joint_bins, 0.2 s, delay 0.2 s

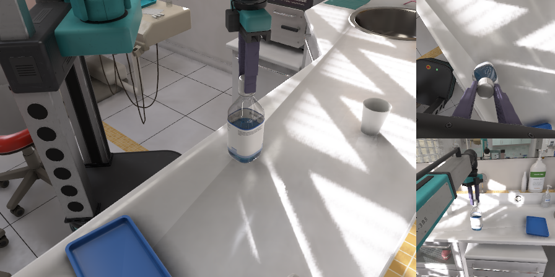R joints 53 103 188 0 -103 119, 468 -550 206, 0 0 -100, 14 -99 0, 36. Torso joints 686. Camera 364 -1238 596, 1 79 -62, 100 -5 -4

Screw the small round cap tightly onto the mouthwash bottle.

128 128 128 128 128 128 132 128
